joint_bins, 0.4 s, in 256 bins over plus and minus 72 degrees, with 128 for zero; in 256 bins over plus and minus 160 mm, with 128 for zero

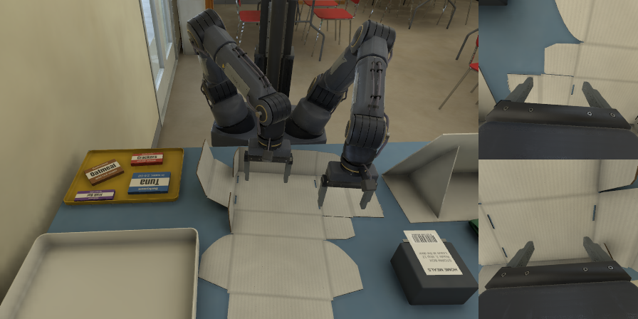R joints -25 43 8 81 -24 70 40, 486 1 57, 0 0 -100, 4 -100 0, 100. L joints -10 39 -7 72 -16 71 12, 565 203 60, 0 -1 -100, 4 -100 1, 100. Torso joints 353. Base. Camera 1157 -13 665, -77 -8 -63, -11 99 1

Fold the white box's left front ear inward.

129 129 128 129 128 125 128 233 127 125 128 131 128 128 129 232 128 128 128 128
